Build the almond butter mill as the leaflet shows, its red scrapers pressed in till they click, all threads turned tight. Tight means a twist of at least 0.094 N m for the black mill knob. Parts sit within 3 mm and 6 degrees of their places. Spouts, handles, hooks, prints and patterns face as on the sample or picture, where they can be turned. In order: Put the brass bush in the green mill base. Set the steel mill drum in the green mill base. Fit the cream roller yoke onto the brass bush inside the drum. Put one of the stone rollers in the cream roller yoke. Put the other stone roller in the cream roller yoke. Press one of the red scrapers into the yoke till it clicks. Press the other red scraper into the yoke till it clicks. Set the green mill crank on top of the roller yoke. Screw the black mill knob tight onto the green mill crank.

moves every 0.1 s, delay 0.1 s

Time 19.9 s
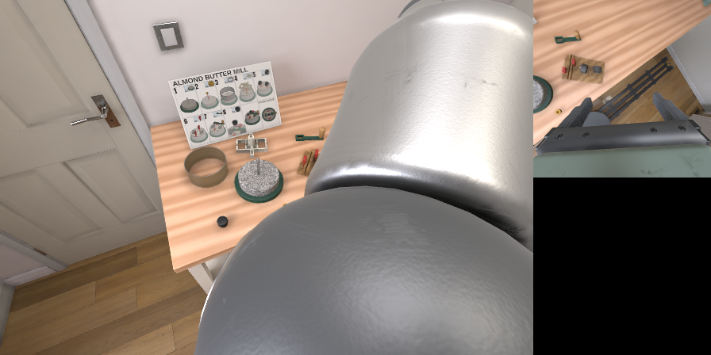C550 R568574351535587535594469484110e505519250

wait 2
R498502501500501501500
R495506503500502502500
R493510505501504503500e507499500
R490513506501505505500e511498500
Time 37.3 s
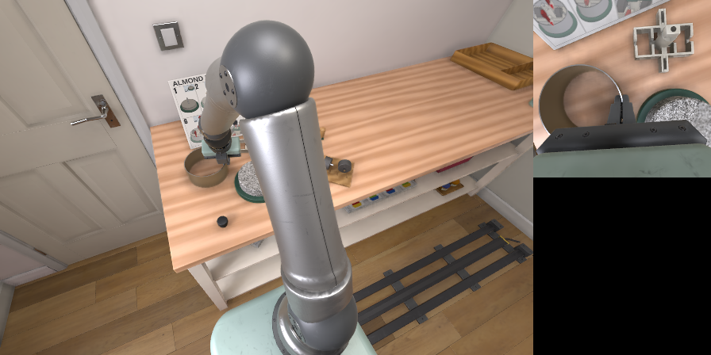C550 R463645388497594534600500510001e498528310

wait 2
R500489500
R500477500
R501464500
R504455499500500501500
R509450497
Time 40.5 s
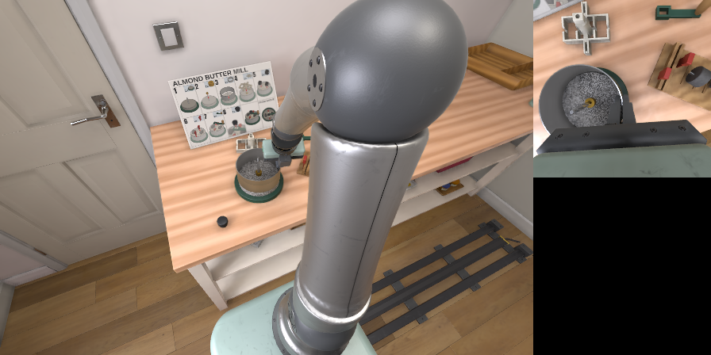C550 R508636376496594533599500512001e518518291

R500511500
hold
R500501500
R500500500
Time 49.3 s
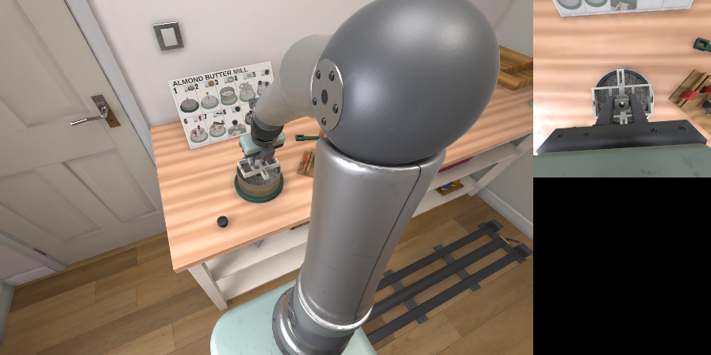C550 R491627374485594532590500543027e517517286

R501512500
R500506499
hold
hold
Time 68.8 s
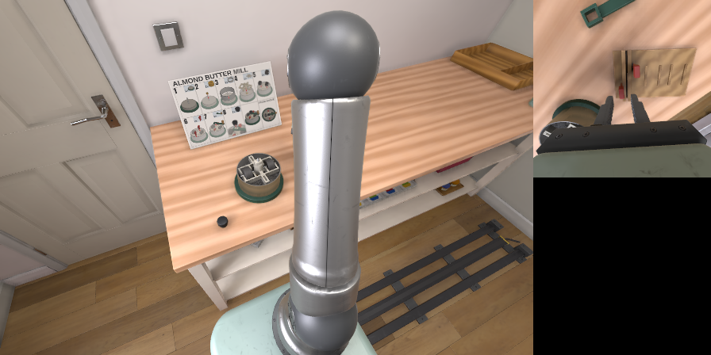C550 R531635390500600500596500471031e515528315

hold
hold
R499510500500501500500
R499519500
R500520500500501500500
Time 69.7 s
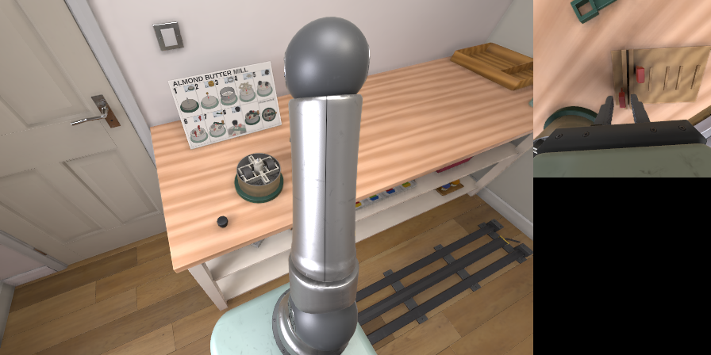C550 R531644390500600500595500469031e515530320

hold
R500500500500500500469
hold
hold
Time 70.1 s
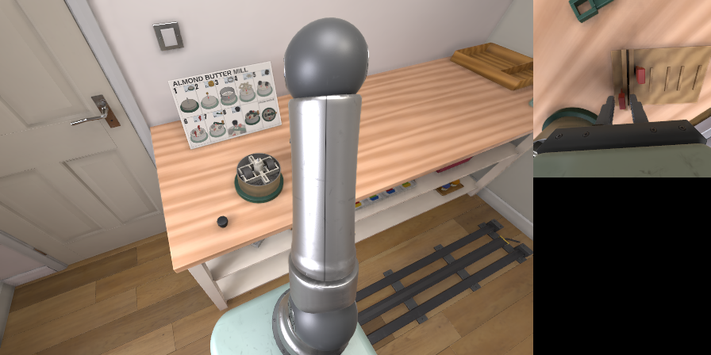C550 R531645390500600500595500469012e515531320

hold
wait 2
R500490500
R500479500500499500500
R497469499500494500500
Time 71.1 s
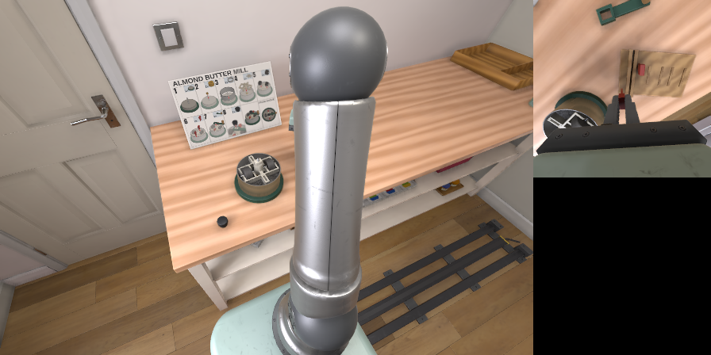C550 R526627389500600500599500487009e515525309

R465484495500483500500
R460491494500483500500
R455495494499483500500
R454498493499484500500
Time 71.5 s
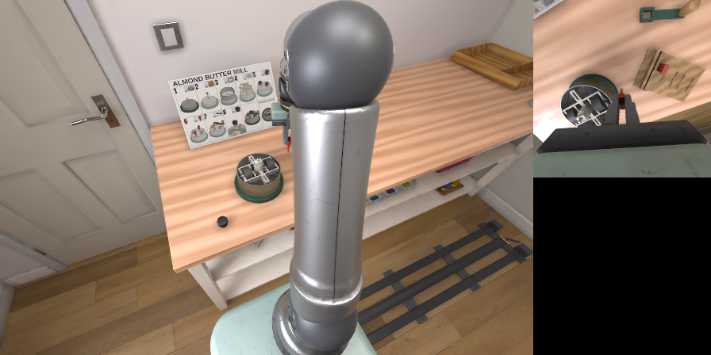C550 R513621387500600500600500510009e513523305

R455501494500484500500
R459504494500484501500
R464508495500485501500
R476510496500488500500
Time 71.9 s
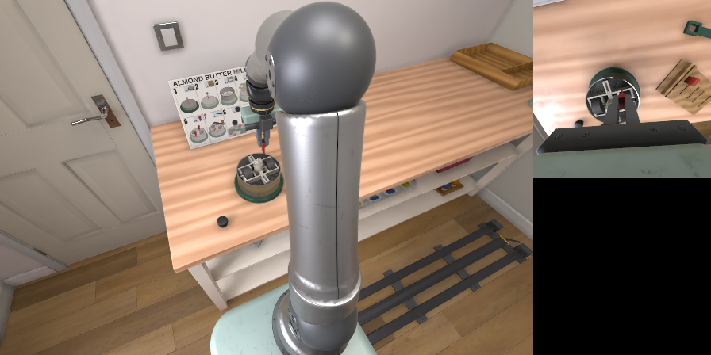C550 R491622384500600500593500537009e508524305

R488510498500492500500
R496507499
R499502500500499500500
hold
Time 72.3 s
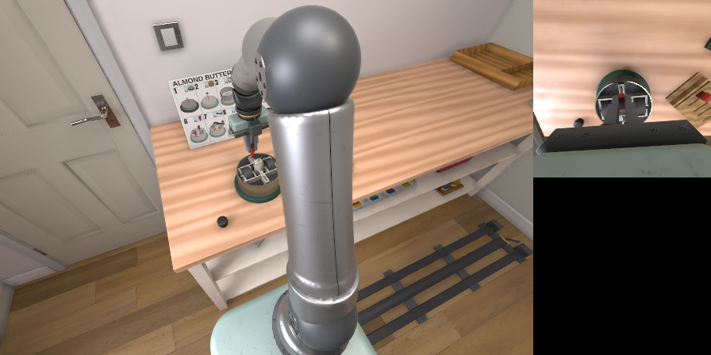C550 R486625383500600500589500546009e507524306

hold
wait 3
R500503500
R500507500
R500509500
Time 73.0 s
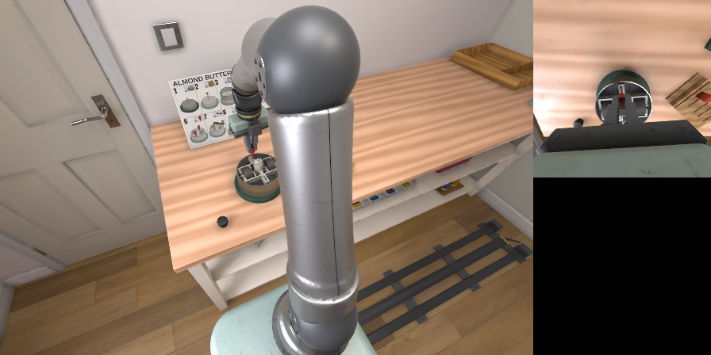C550 R486626383500600500589500546009e507524306

R500509500
hold
R500502500
hold
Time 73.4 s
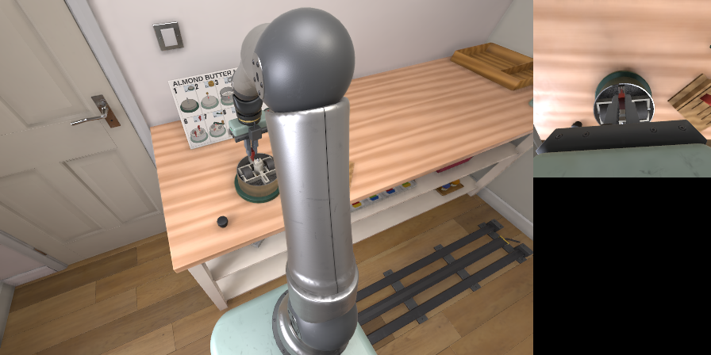C550 R486629383500600500589500546009e506525308

hold
R500505500
R500510500
R500512500
R500511500
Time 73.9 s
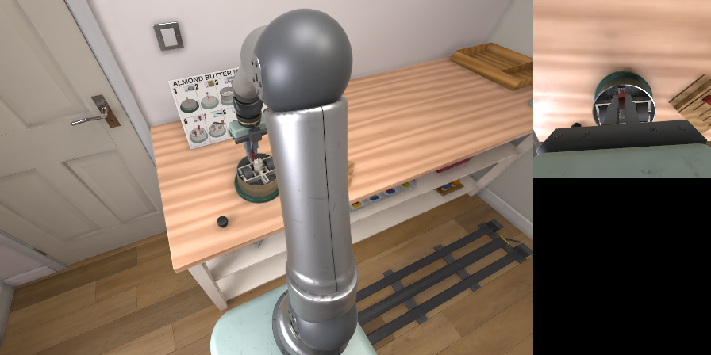C550 R486631383500600500589500546009e506526309

R500511500
R500511500
R500513500
R500517500
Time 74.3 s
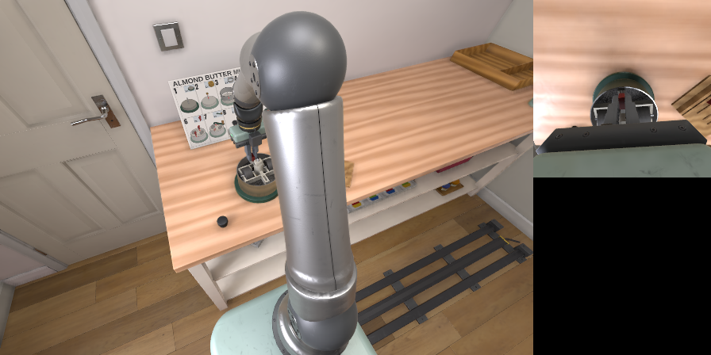C550 R486635384500600500589500546009e505527311

R500519500
hold
R500514500
R500507500
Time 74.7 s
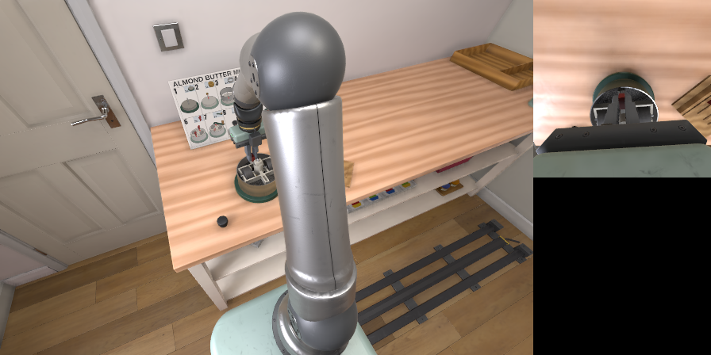C550 R486635384500600500589500546009e505527311

R500502500
R500498500
R500497500
R500497500
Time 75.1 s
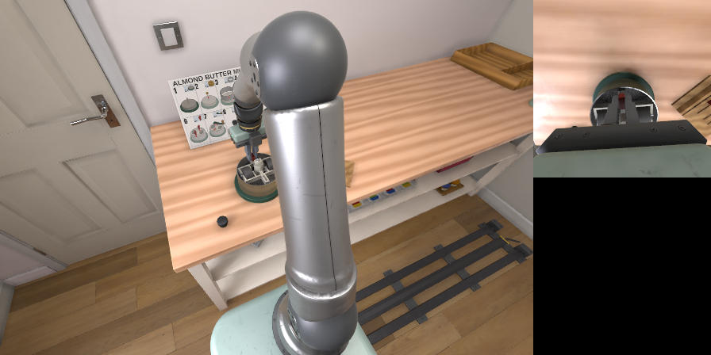C550 R486634383500600500589500546009e506526310

hold
hold
hold
hold
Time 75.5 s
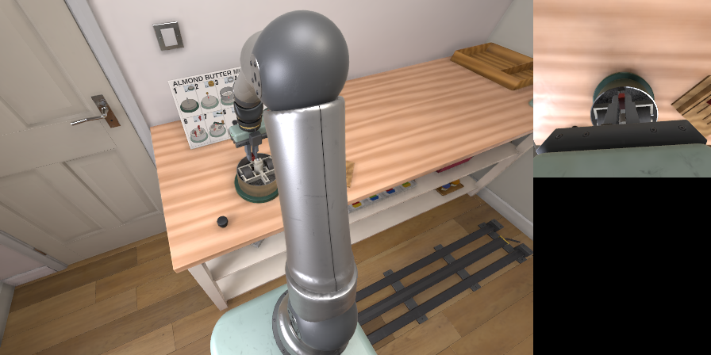C550 R486634383500600500589500546009e506526310

hold
hold
hold
R500499500
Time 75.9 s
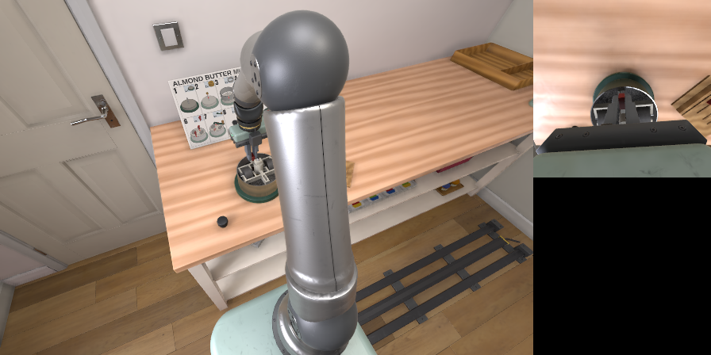C550 R486634383500600500589500546009e506526310

hold
hold
R500500500
R500502500499500500511
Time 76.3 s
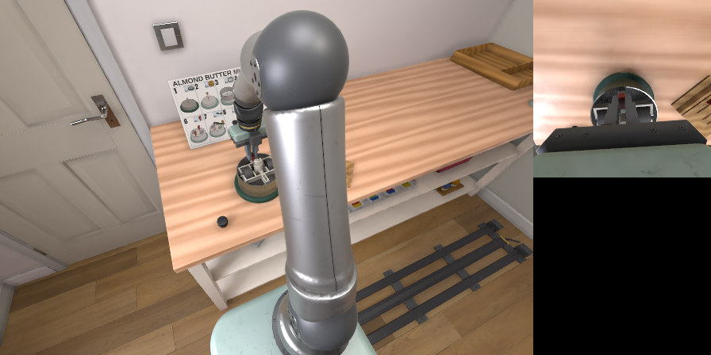C550 R486634383500600500589500546009e506526310

hold
R500500500500500500500
hold
hold
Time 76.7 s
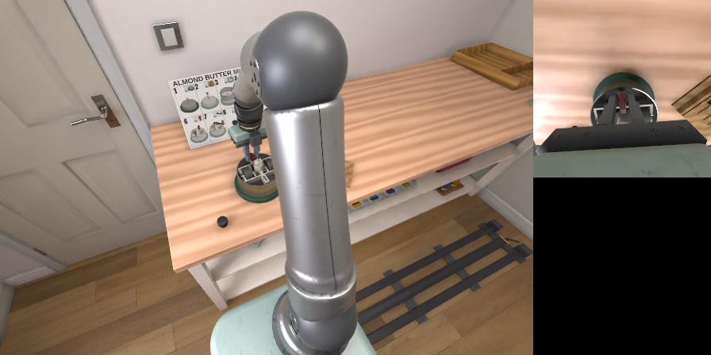C550 R486635383500600500589500546020e506526310

hold
R500491500
R501481500500501500500
R509474502500506500500
R518474505500512500500
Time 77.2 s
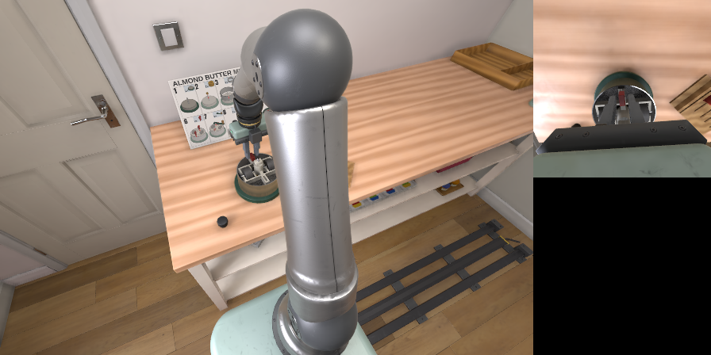C550 R486630383500600500589500546020e506525308

R529482507500515500500
R538492510500516500510
R543500512500517500500
R546504512500517500500
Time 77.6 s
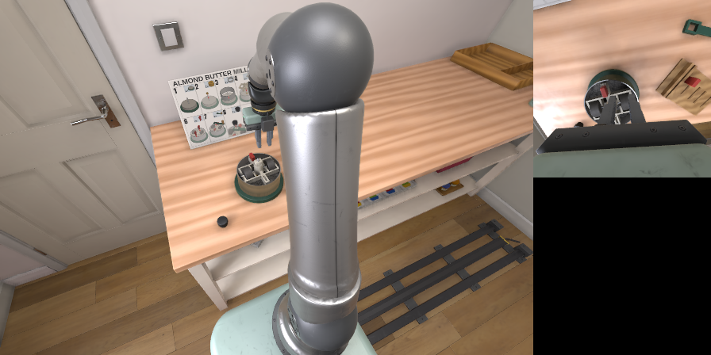C550 R501622387500600500597500523030e511524307

R547507512500516500500
R547509512500515500500
R547511512500515500500
R547512512500515499500
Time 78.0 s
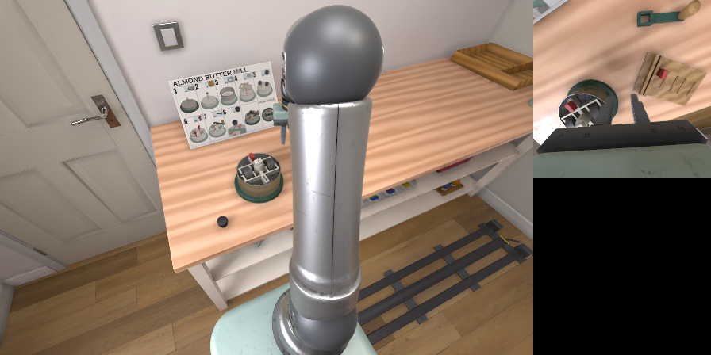C550 R521626392499600500600501498030e515526313

R544514512500515499500
R539516510500515500500
R527516507500512500500
R515514504500508500500
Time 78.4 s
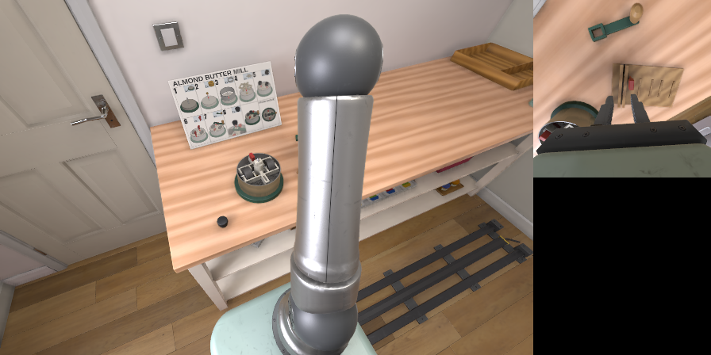C550 R540632397500600500597500476030e519531321

R506508501501504500500
hold
hold
hold
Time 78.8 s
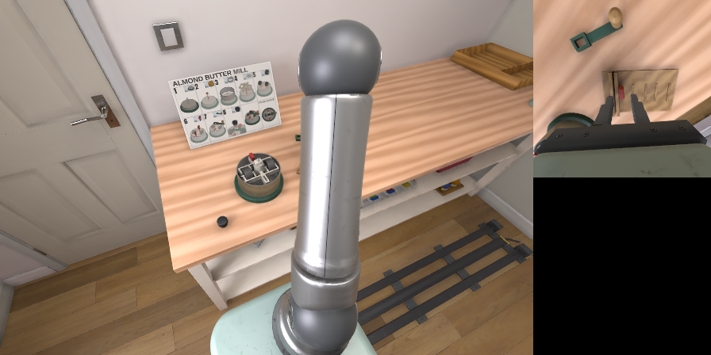C550 R542635398500600500596501471030e520532322

hold
R500510500500499499500
R499520500500498500500
R499520500
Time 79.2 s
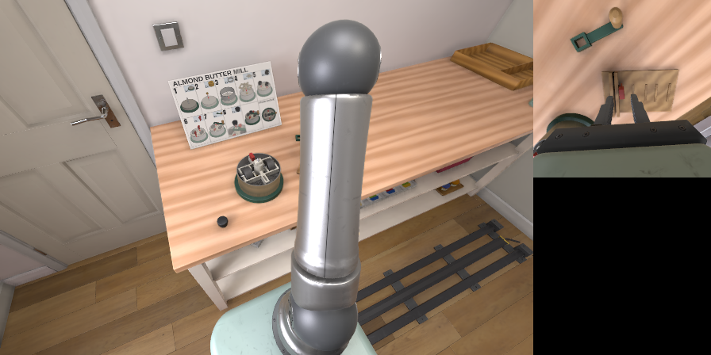C550 R542638397500600500596500472030e520533324

R501515500
R500511500
R500507500
hold
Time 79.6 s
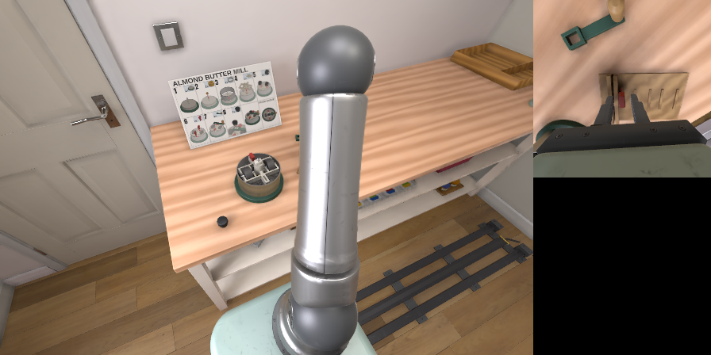C550 R542644398500600500596500472030e520534326

hold
R500500500500500500470
hold
hold
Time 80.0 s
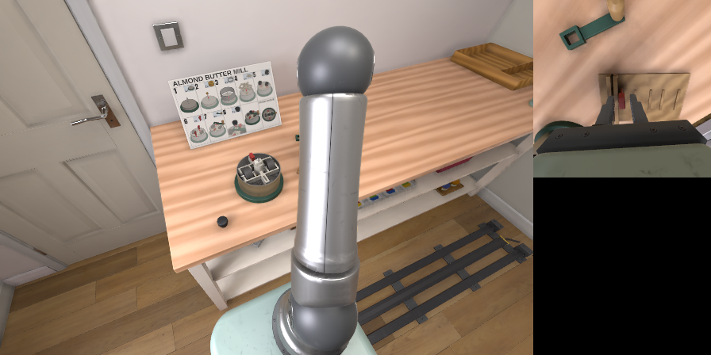C550 R542645397500600500596500472012e520535326

hold
hold
hold
R500490500
R499478500500499500500
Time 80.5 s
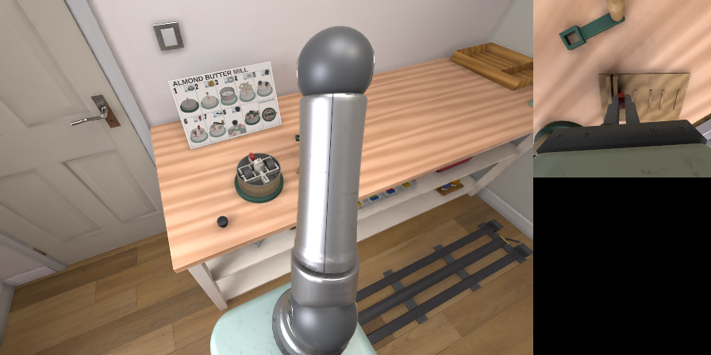C550 R542645397500600500596500472009e520535326

R496467497500494500500
R491461493500489499500
R482463486500485500500
R473471479499483500500
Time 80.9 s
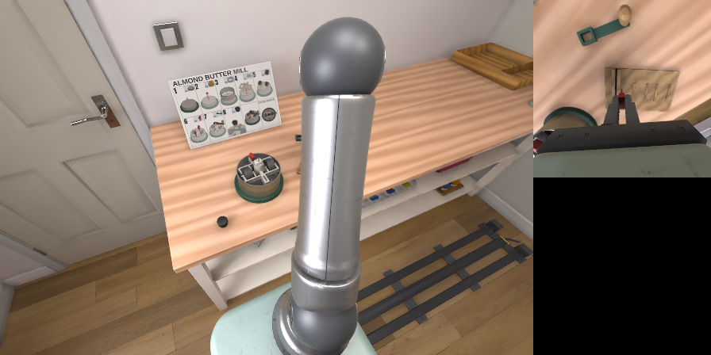C550 R540631396500600501598500481009e519530319

R467480474499483500500
R463487471500484500500
R461493470500485500500
R460497469499486500500
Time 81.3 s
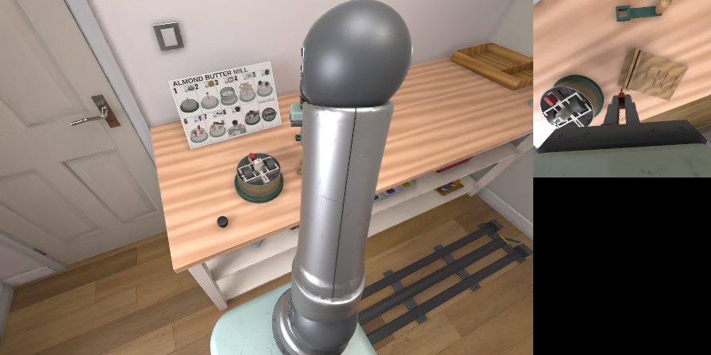C550 R526622385500600501600500506009e518522304

R460499469499486500500
R461500469500485500500
R462504470500485501500
R465507473500486501500
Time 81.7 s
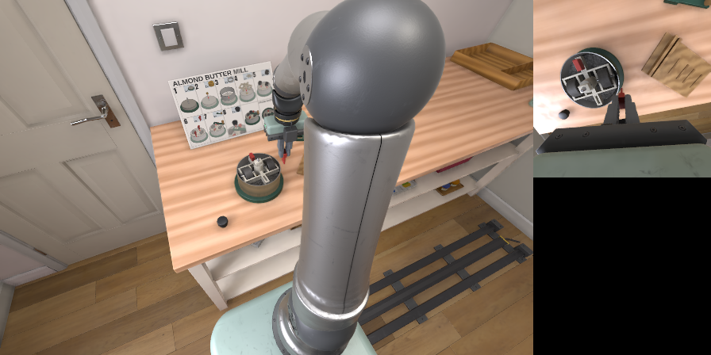C550 R509621371500600500596499529009e516519292

R475509481500488500500
R486511489499492500500
R494508496499496500500
hold
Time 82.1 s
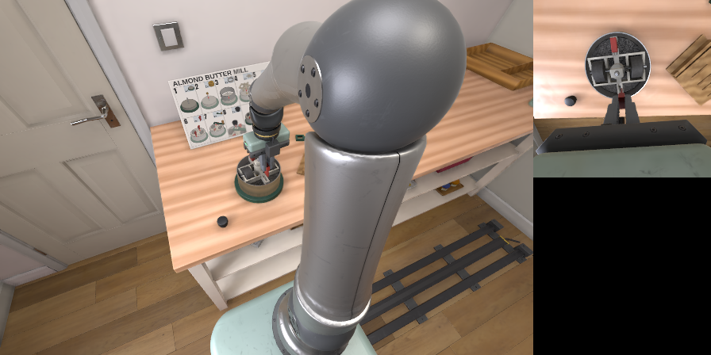C550 R497625363500600500589500545009e515518288

hold
R500500500
hold
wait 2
R500503500
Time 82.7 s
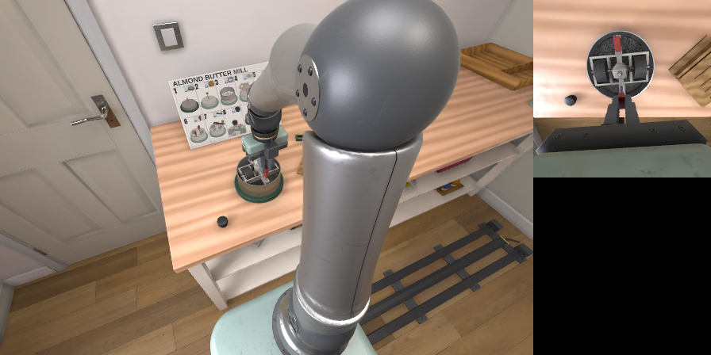C550 R497625362500600500589500546009e515518288

R500506500500500501500
R500509500
R500509500
R500505500
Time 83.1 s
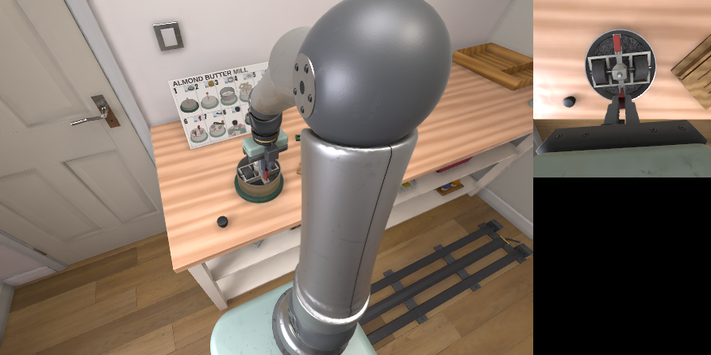C550 R497629362499600500589501546009e515518290

hold
R500500500
hold
hold
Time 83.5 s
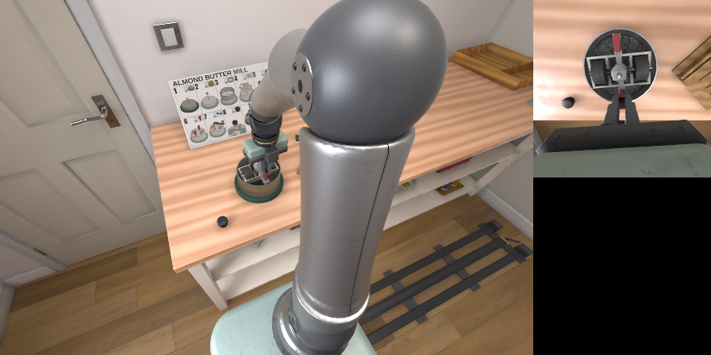C550 R497629362499600500589501546009e515518290

hold
hold
hold
R500505500
R500510500
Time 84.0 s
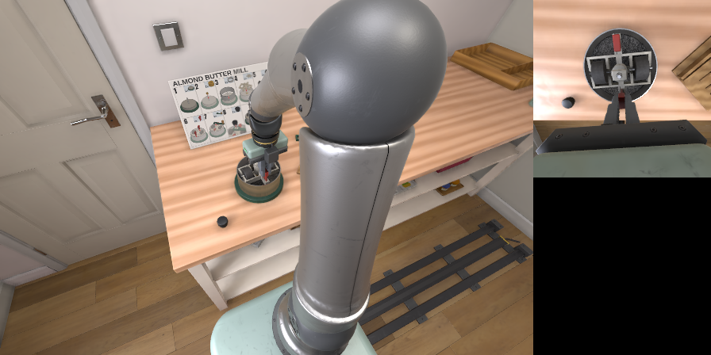C550 R497629362499600500589501546009e515518290

R500512500
R500512500
R500511500
R500510500
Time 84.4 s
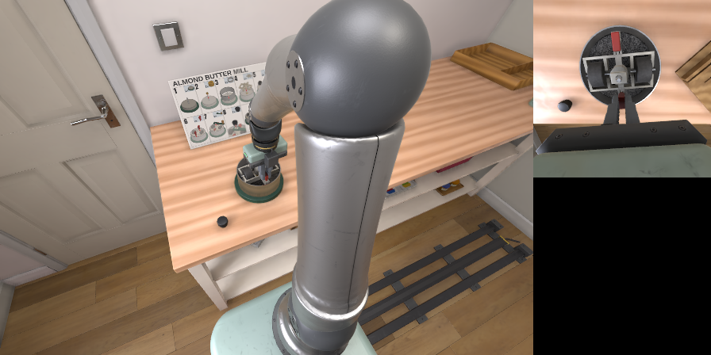C550 R497634362499600500589501546009e514519293

R500512500
R500515499
R500517499
R500518499
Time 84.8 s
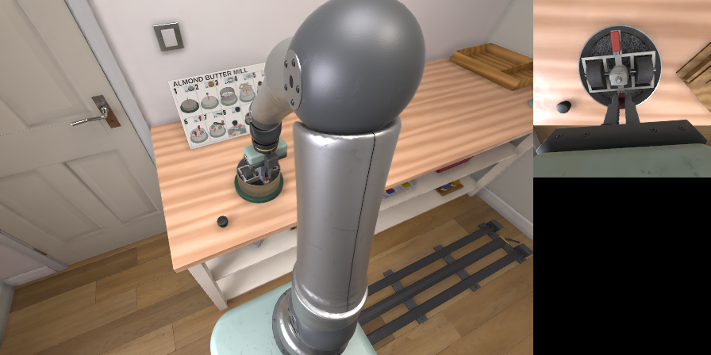C550 R497635363499600501589501546009e513519294

R500513499
R500507499
R500502499
R500499499
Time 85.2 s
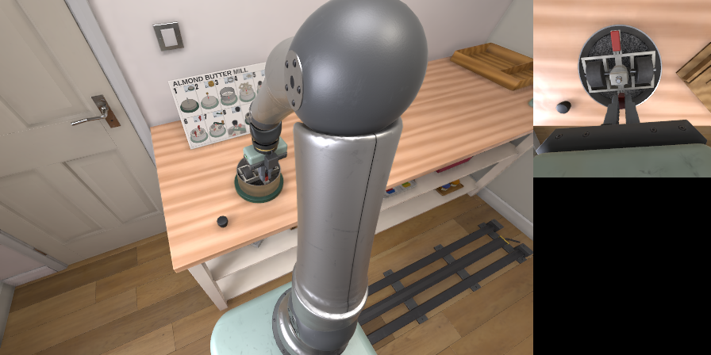C550 R497635363499600501589500546009e513519294

R500497500
hold
hold
hold
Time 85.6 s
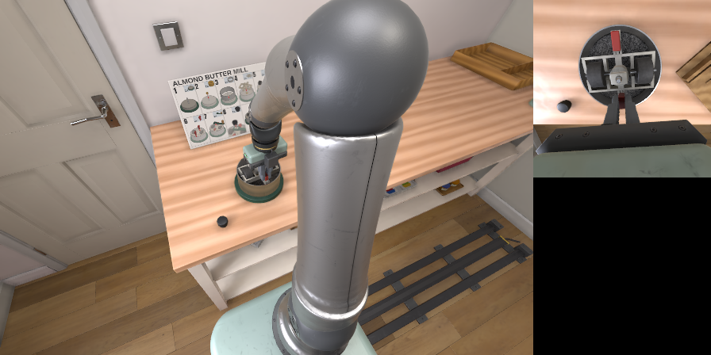C550 R497634362499600500589501546009e514519293

hold
hold
hold
hold
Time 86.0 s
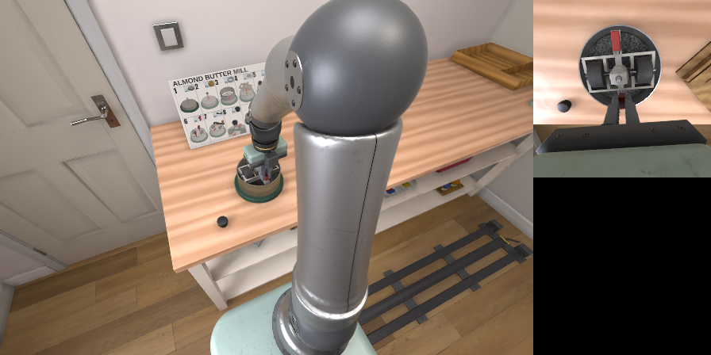C550 R497634362500600500589501546009e514519293

hold
R500501500
R500502500500500500511
hold
hold
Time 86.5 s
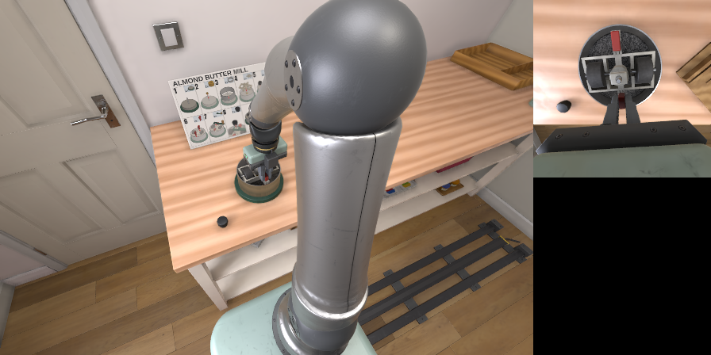C550 R497635362500600500589501546020e513519294

hold
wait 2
R500489500
R502479502501501500500
R514478514503503501500
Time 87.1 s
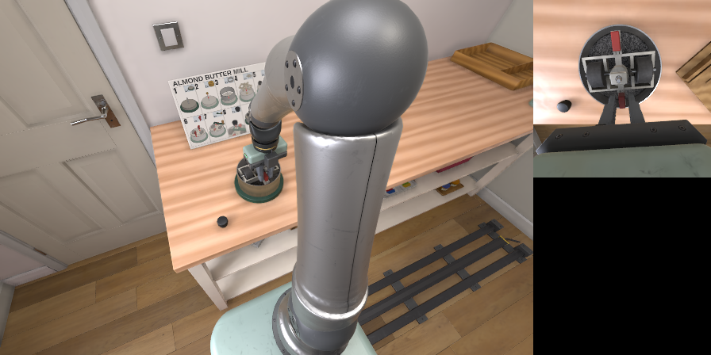C550 R497633362500600500589501546020e514519292

R526483529505505502500
R534489537506506502500
R537495538506507502524
R537499540506507502500
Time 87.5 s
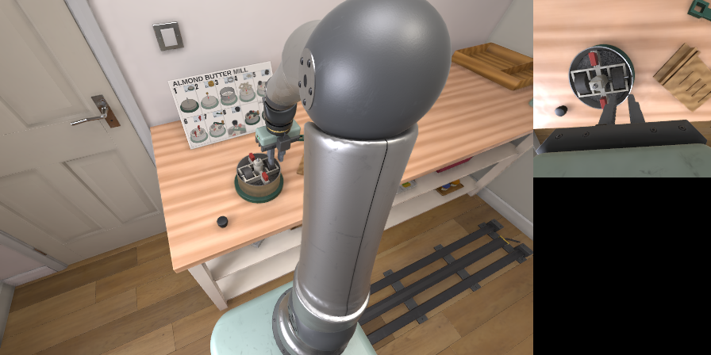C550 R507625373497600506592500540020e516519293

R537500540506506502500
R537501540506506501500
R538502540506506501500
R537503540506506502500
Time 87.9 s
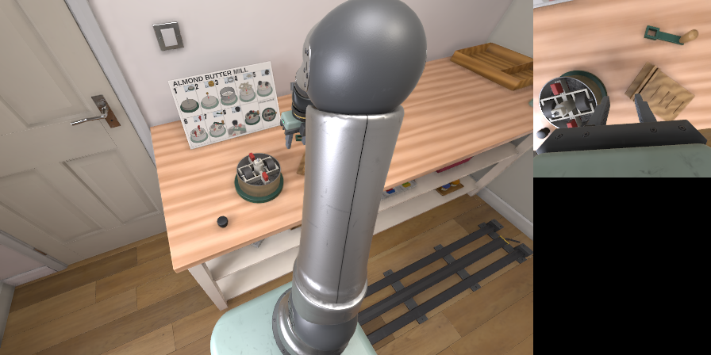C550 R523625391496599515595499531044e518522303

R537503540507506502500
R536505540507506501500
R535508540507506501500
R533512540507506502500
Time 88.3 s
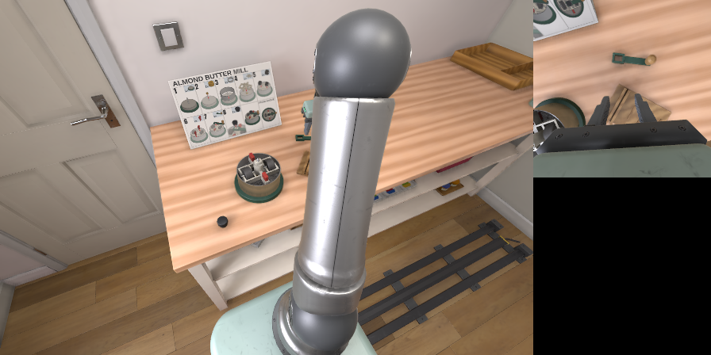C550 R540626408495597525598499522044e523528316

R529515537506506502500
R519517528505506501500
R510516518504504500500
R503509508503502500500
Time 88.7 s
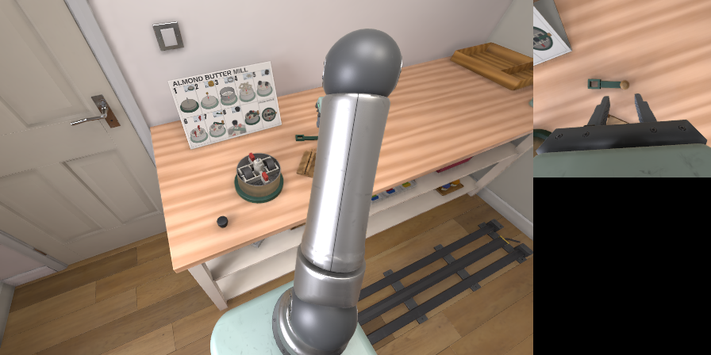C550 R553634425496594534599500512044e530537329

hold
R499500500
hold
hold
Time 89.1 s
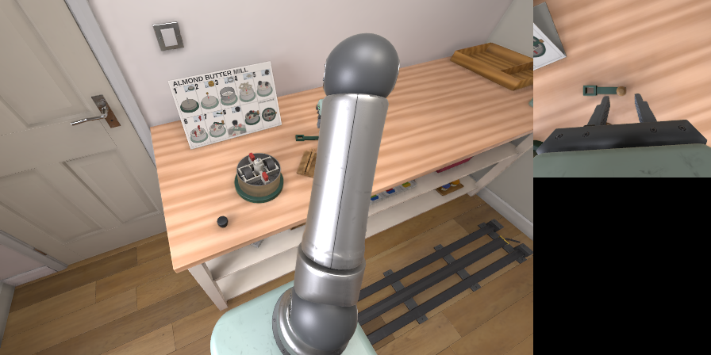C550 R553635426496593536599500511044e530538330

hold
R500508503
R499517506
R499522509
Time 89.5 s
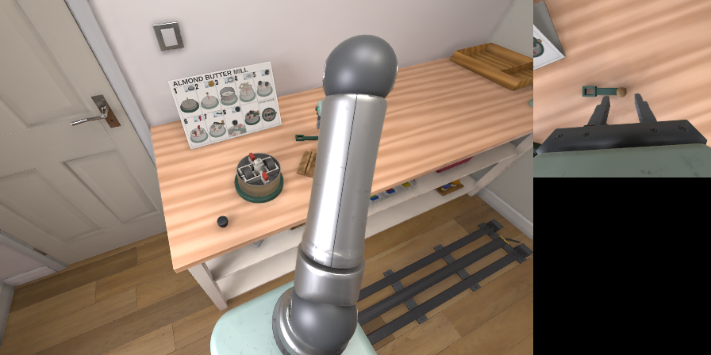C550 R553638427496593536599500511044e530538330

R499523509
R499521508
R499517506
R500509503
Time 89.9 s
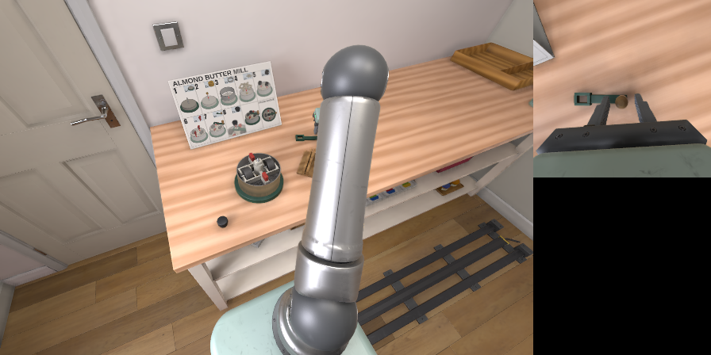C550 R553647431496593536599500511044e531544336

R500503501
hold
R499500500500500500460
R500500500500500500460
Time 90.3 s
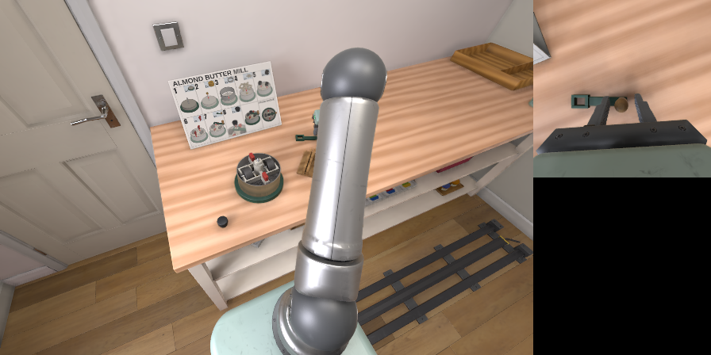C550 R553649431496593536599500511032e532545337

R500500500500500500468
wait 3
R500489500
R498478498500499500500
R489470488500496500500e491482482
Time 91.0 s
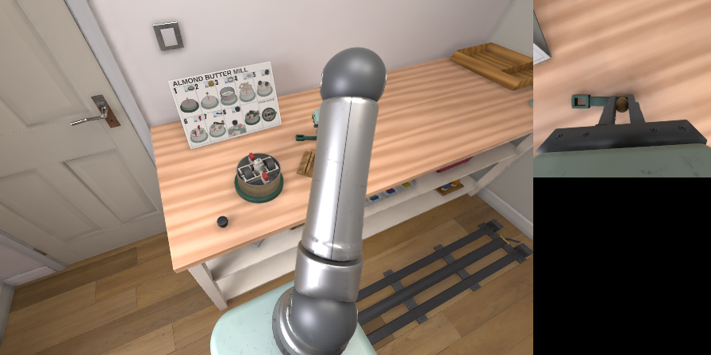C550 R553647431496593536599500511020e531545337

R480467477500493500500
R473468470500492500500
R470471467500492500500
R468474466499491500500
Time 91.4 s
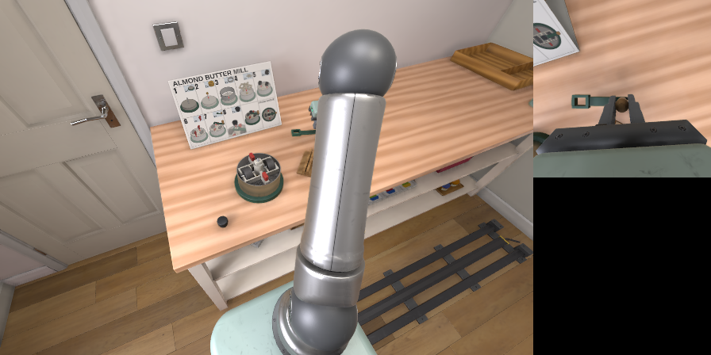C550 R543632421493593536598500521020e526531321

R468474465499491500500
R469476465500492500500
R468476465500492501500
R467477464499492501500
